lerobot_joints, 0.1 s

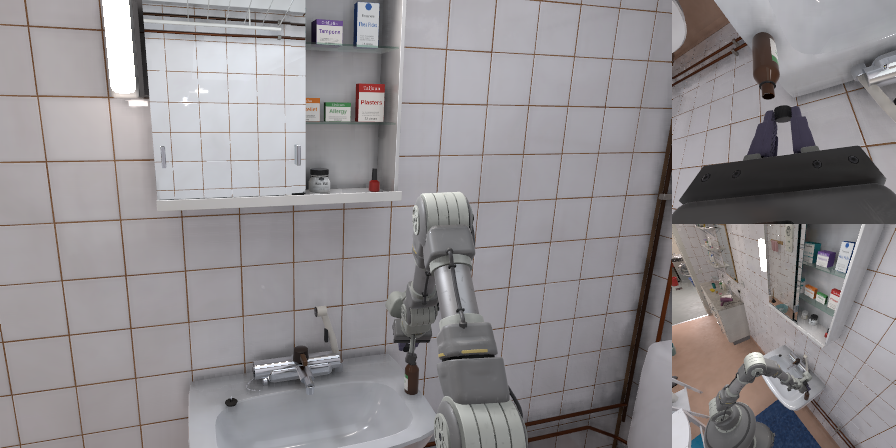R joints 55 35 -6 116 -6 -11 8, 320 -505 145, 31 -58 -76, 87 49 -1, 23. Torso joints 145. Camera -65 647 784, 46 -86 -24, -88 -47 2
{"j1.pos": 55.1, "j2.pos": 34.9, "j3.pos": -5.6, "j4.pos": 115.5, "j5.pos": -6.0, "j6.pos": -11.1, "j7.pos": 8.3, "grip.pos": 24, "t1.pos": 145.1}

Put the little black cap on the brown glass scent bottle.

{"j1.pos": 56.4, "j2.pos": 35.1, "j3.pos": -5.9, "j4.pos": 117.0, "j5.pos": -6.4, "j6.pos": -12.6, "j7.pos": 8.1, "grip.pos": 0, "t1.pos": 145.0}
